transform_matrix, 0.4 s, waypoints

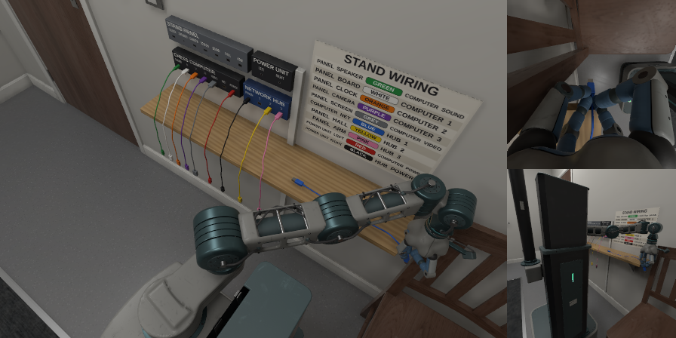R -361 -516 775, 4 0 -100, 73 68 2, 9, tips 0 -14 158, 21 0 125, 0 14 161, -11 0 159. Base. Camera -220 66 1693, 35 -50 -80, -82 -58 0
matrix: -0.683 0.730 0.035 -0.361 0.730 0.683 -0.002 -0.516 -0.026 0.024 -0.999 0.775; gripper: 0.009; thumb: 0.000 -0.014 0.158; index: 0.021 0.000 0.125; middle: 0.000 0.014 0.161; ring: -0.011 0.000 0.159
base: 0.000 0.000 0.000

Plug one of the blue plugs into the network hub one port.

matrix: -0.683 0.730 0.036 -0.361 0.730 0.683 -0.002 -0.516 -0.026 0.025 -0.999 0.775; gripper: 0.000; middle: 0.000 0.007 0.159; ring: -0.003 0.000 0.155
